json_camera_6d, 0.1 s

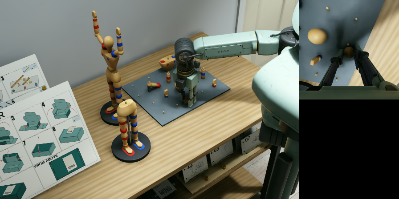R 148 -2 1543, 11 68 72, 80 37 -47, 30. Base. Camera 1058, -5 -75 -66
{"arm": {"position": [0.148, -0.002, 1.543], "rotation": [0.590, -0.630, 0.504, 0.799, 0.370, -0.474], "gripper": 0.030}, "base": [0.000, 0.000, 0.000]}

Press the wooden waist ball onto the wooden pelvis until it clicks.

{"arm": {"position": [0.148, -0.010, 1.537], "rotation": [0.591, -0.631, 0.503, 0.799, 0.370, -0.474], "gripper": 0.000}, "base": [0.000, 0.000, 0.000]}
